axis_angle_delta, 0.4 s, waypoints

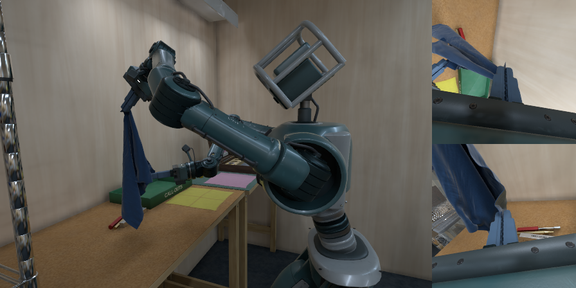R 542 -30 189, 91 41 -9, 40 -91 -12, 2. L 578 54 437, 69 -12 -71, 69 -16 70, 2. Base. Camera 101 801 434, 24 -96 -14, -97 -24 -2

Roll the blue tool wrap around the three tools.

right position: 0.6 -2.4 2.0; rotation: -0.21 -0.03 0.98 18.5; gripper: 0.3
left position: 0.5 1.4 -0.5; gripper: 0.5
base: 0.0 0.0 0.0
